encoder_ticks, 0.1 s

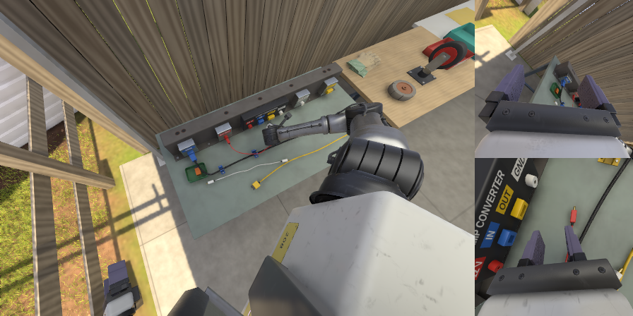R joints -20 60 -23 110 5 -91 -50, 254 -546 94, 1 -72 -70, -100 -1 -1, 38. L joints -17 6 18 131 -123 52 4, 412 276 280, 88 -41 -24, -14 -70 70, 94. Torso joints 575. Base. Head -57 69. Camera 190 -47 838, 20 -30 -93, -84 -54 0
1819,2729,1791,3295,2107,1008,1478,38,1854,2113,2256,3534,652,2645,2096,94,575,0,0,2048,1397,2830

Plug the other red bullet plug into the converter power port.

1777,2731,1837,3252,2156,1012,1535,38,1854,2113,2256,3534,651,2645,2097,94,575,0,0,2048,1398,2830
